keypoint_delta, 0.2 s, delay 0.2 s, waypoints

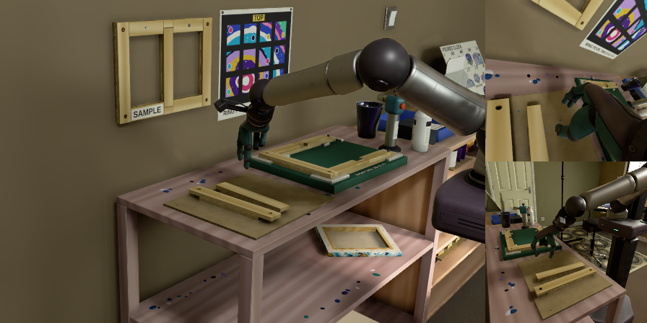R 23 487 1522, -5 100 3, -13 -4 99, 44, tips 15 17 125, 24 77 125, 6 77 125, -10 40 66, -22 39 59. Base. Camera 584, 1 31 95, 100 -3 0

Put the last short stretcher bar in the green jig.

R476506422477500506540503489t500500500i501501500m500500500r500500499l500500500 B500501500
